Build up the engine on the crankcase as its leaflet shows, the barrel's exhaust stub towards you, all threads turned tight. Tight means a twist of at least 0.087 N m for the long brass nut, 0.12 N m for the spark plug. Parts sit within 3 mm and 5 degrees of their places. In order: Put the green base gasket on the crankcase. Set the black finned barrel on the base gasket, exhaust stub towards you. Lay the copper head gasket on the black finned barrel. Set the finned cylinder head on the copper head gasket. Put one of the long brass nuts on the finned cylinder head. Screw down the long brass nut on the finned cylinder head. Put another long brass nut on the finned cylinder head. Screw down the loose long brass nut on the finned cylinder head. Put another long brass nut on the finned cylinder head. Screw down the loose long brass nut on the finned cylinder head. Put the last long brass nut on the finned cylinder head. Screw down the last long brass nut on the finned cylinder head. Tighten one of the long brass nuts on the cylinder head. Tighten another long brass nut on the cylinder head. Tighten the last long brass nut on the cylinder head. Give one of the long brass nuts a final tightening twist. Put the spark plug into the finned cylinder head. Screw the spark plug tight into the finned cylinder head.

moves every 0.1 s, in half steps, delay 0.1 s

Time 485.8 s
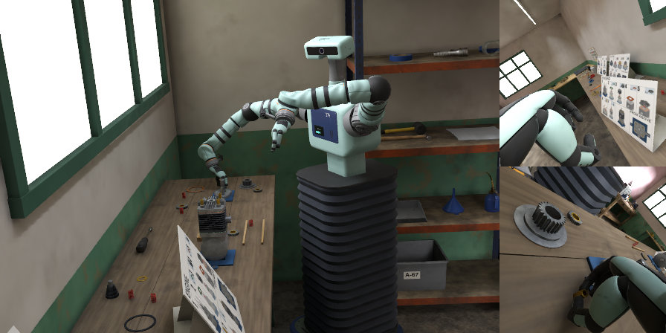C517 R451723912499600500557500418002t514528591i515549592m506536563e493635935 L510621686469591472499530596013t514479591i514443591m506464562e599582716

Rt501509495i502489494m500500497
Rt501509495
Rm500500497
Rt501508496i502492496m500500497
hold
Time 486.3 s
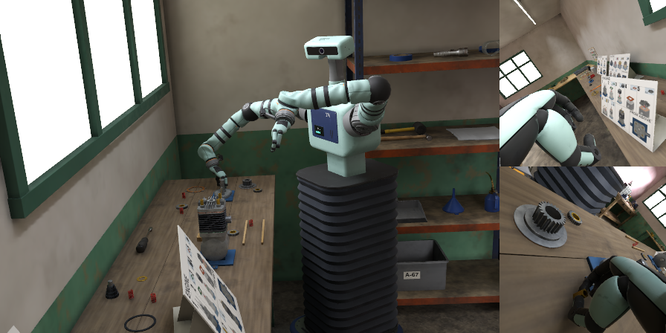C517 R451723912499600500557500418001t515528590i516547591m506536560e493635935 L510621686469591472499530596013t514479591i514443591m506464562e599582716

Rt501507497i501493496m500500497
Rt501506498i500494497
R502494501t500504498i499495497m500500497
R502486501i500496498
R503476499t501503499i500497498m500501498
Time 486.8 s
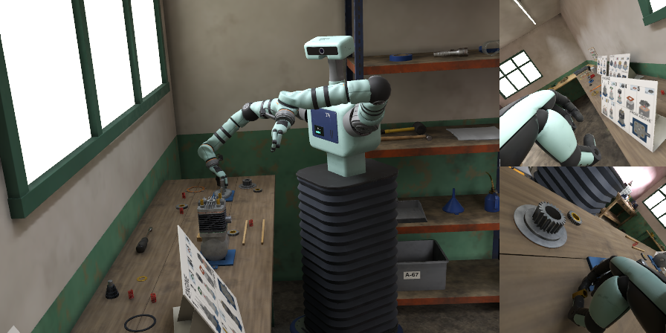C517 R451723912500600500557500418001t515528590i516547592m506536555e493635935 L510621686469591472499530596013t514479591i514443591m506464562e599582716

R503462499500496500500t501503499
R502448501500490500500m500501500
R501446498498478499500i500497499m500500501
R499448497498470499500
R498450499500466500500
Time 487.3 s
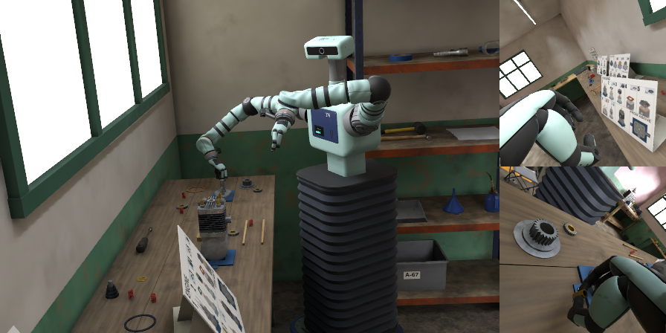C517 R451712912499600500565500424002t515528590i516547592m506537554e493628937 L511621686469591472499530595013t514479591i514443591m506464562e599582716

R498452499501464498500
R498454499501462498500t500502499m500500501
R498454499500462500500
R499452497500464500500i500498499m500500502
R499454497501464498500
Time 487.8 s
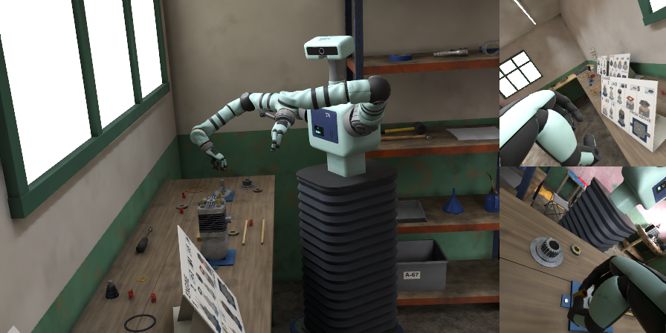C517 R450700912499600499587500451002t515528590i515547592m506537555e491622935 L510621686469591472499530596013t514479591i514443591m506464562e599582716

R496454498501464498500t500502500
R496456498500464500500m500500501
R498456499500464500500
R499456497502462501500
R499458497502462501500
